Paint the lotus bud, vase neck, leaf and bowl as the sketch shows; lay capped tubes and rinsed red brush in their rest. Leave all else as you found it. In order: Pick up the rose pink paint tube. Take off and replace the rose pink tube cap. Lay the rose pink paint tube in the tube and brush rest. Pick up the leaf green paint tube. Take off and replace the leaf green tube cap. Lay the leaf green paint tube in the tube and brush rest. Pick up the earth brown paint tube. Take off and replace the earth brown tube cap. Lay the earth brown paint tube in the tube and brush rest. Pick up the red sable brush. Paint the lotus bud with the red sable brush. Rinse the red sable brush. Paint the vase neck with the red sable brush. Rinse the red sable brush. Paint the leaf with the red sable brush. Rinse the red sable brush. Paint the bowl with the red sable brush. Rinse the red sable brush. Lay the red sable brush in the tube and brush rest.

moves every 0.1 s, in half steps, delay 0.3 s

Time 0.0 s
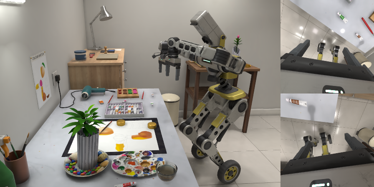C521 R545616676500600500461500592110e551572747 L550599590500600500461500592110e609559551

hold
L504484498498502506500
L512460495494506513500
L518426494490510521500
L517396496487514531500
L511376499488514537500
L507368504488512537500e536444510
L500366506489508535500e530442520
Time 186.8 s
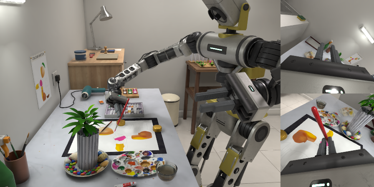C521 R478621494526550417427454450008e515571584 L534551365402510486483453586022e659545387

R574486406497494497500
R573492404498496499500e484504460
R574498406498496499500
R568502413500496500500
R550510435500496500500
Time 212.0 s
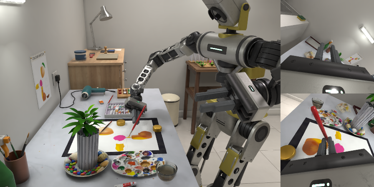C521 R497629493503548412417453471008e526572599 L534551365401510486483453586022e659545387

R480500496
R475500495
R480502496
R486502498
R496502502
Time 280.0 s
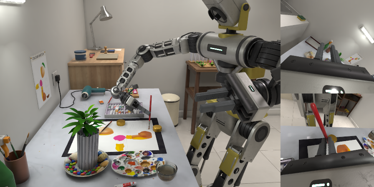C521 R513630522583544467490452413008e507558579 L534551365402510486483453586022e659545387

R500500518
R499500502
R496500486
R493500471
R494500461
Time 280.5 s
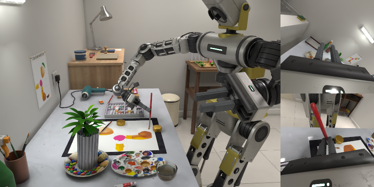C521 R514630530583544467491452413008e509557583 L534551365401510486483453586022e659545387

R492500457
R491500458
R493500468
R495500481
R498502499
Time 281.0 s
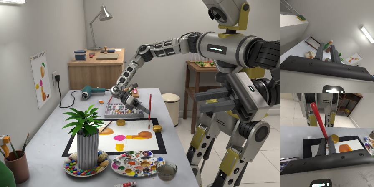C521 R512630521583544467491453412008e507559576 L534551365402510486483453586022e659545387

R501502514
R503500531
R505500544
R505500546
R505500544
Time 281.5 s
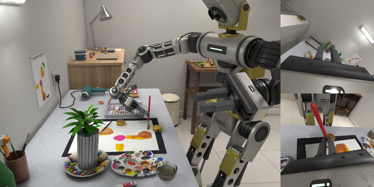C521 R512630520583544467491452413008e507559576 L534551365402510486483453586022e659545387

R504500535
R505500522
R500500503
R497500487
R495500475
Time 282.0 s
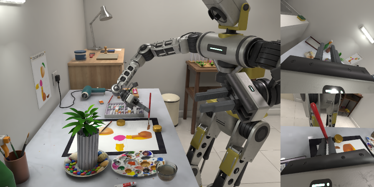C521 R513630531583544467491452413008e509558583 L534551365402510486483453586022e659545387

R493500468
R496500471e488500474
R498502480e491498482
R498500499
R498500514
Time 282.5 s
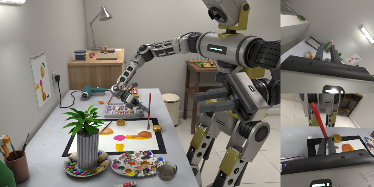C521 R512630526584544467491452412008e507558578 L534551365402510486483453586022e659545387

R498500527
R499500536
R501502533
R500502521
R499500502
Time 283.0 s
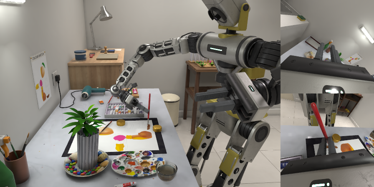C521 R512630529583544467491452413008e508558581 L534551365402510486483453586022e659545387

R497500485
R498500475
R498500477
R498500496
R497500516
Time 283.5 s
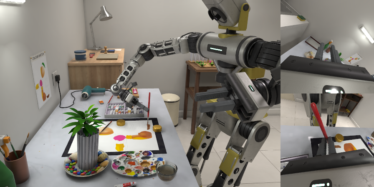C521 R511630530584544467491453412008e508558580 L534551365402510486483453586022e659545387

R495502525
R496500523
R498500512
R498500499
R501500490
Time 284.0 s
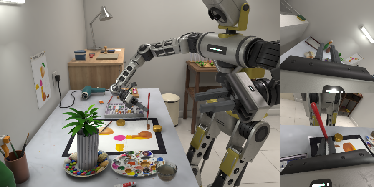C521 R510630532583544467491452413008e509558582 L534551365402510486483453586022e659545387

R501500490
R500500494
R500500497
R500496500
R500486500
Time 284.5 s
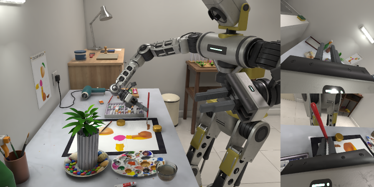C521 R510630531583544467491453412008e508558581 L534551365402510486483453586022e659545387

R500470500
R500460500
R500472500
hold
hold
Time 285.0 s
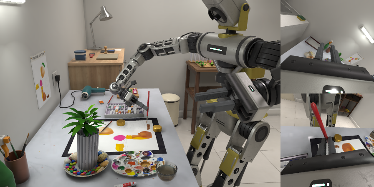C521 R510625531583544467491452413008e509555584 L534551365402510486483453586022e659545387

hold
R497484482503504503500
R492470460507510504500
R485470425514518509500
R479478391518526513500e483472470
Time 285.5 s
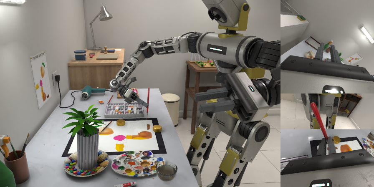C521 R510623530583545467490453412008e509553584 L534551365402510486483453586022e659545387

R481486374518532515500e479474459
R482492370517534514500e480478452
R482496370515534513500e479486441
R483498368512534513500e482486435
R486500368510536513500e484484429
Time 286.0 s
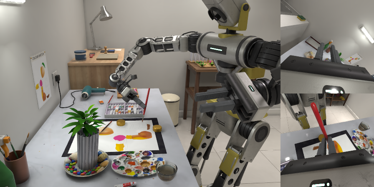C521 R506616504569558457475464410008e504547575 L534551365402510486483453586022e659545387

R489502368508536512500e487484419
R491504367505536509500
R493504369504536508500
R495506373502534507500
R495510378500532506500
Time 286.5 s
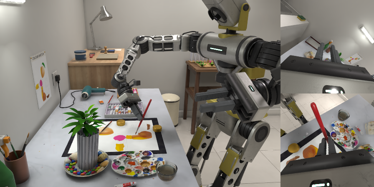C521 R502616467546570445450469419008e500543554 L534551365402510486483453586022e659545387

R498514407499526504500
R501518440497518503500
R499512473
hold
hold
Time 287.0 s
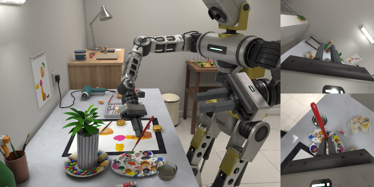C521 R501618437526572436431467435008e503544532 L534551365402510486483453586022e659545387

R500500500
R500504500
R500526500
R499548502
R499548502
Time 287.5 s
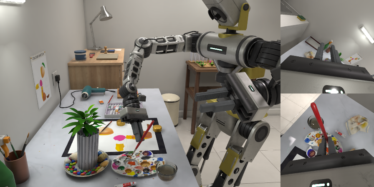C521 R501619435524572435430466437008e503544531 L534551365402510486483453586022e659545387

R500536500
R500520500
R498508499
hold
R503500500
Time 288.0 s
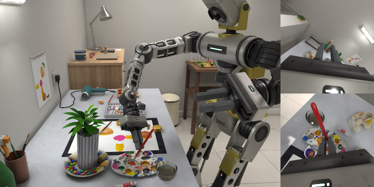C521 R501629435525572435430467437008e505553530 L534551365402510486483453586022e659545387

hold
R500500503
R497500503
R497500503
hold
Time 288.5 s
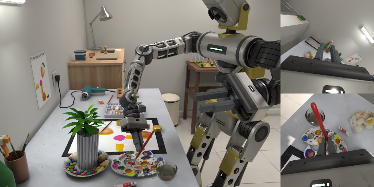C521 R501630435525572435430467437008e505553530 L534551365402510486483453586022e659545387

R501496498
R501474498
R500452503
R501450524498492499500
R502458551497482495500
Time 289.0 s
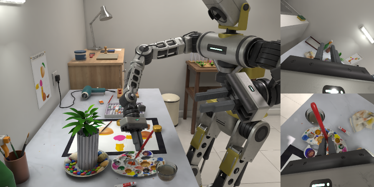C521 R501629435525572435430467437008e504551530 L534551365402510486483453586022e659545387

R503470589492468491500
R508480621488460490500
R513490637488456490500
R518494638488456490500
R522498639488456487500
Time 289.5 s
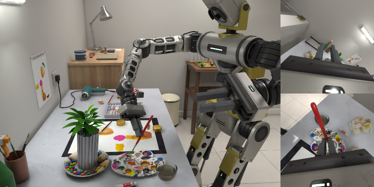C521 R502618450538568437440466427008e501548549 L534551365401510486483453586022e659545387

R523500640488458487500
R526502640486460488500e514506564
R529504639486460488500
R532510636488462487500
R531518628489466488500
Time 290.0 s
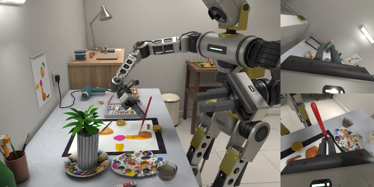C521 R507616488567555451469461414008e504552571 L534551365401510486483453586022e659545387

R525526594492476491500
R515530557495486493500
R507522526498492496500
hold
hold
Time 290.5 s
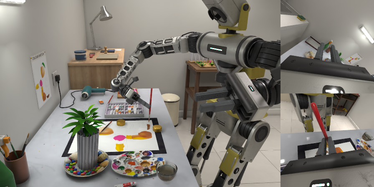C521 R514620520584543467489453412008e508555581 L534551365401510486483453586022e659545387

hold
R500520500
R500538500
R500538500
R500526500
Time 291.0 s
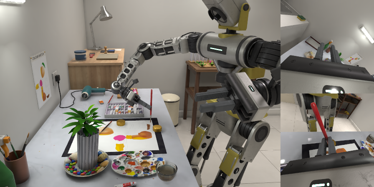C521 R514623522585542468491453412008e508557580 L534551365402510486483453586022e659545387

R501514498
R501506496
R501502493
hold
R503502503
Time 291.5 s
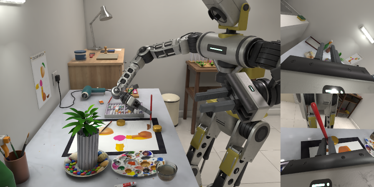C521 R514630522585542468491453412008e508561577 L534551365402510486483453586022e659545387

R506502515
R505502528502500501500
R503500534
R500500531
R498500522
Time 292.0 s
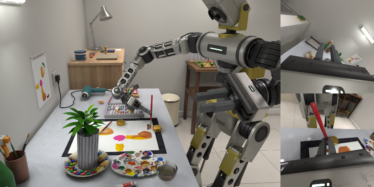C521 R515630523585542468491453412008e508560580 L534551365402510486483453586022e659545387

R496500502
R497500482
R496502465
R492502457
R489502460
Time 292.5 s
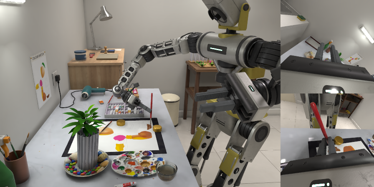C521 R515630528585543469491453412008e509560581 L534551365402510486483453586022e659545387

R490502471
R496502492
R501502508e499492504
R504502527
R504500535
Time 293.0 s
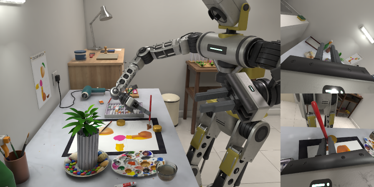C521 R513630519585543469491453412008e507561575 L534551365402510486483453586022e659545387

R505500541
R503500539
R501500530
R500500518
R500500503
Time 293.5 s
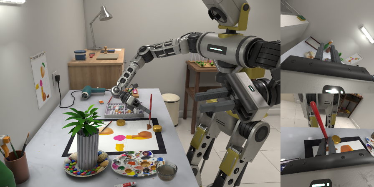C521 R514630527585543468491453412008e509559581 L534551365401510486483453586022e659545387

R499500486
R494500469
R491500461
R491500458
R492500460
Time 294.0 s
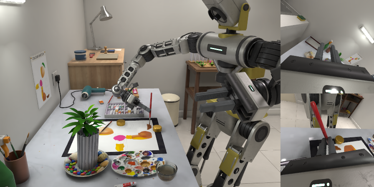C521 R514630528585543469491453412008e508560580 L534551365402510486483453586022e659545387

R494500466
R495500481
R498500499
R501500511
R501500511
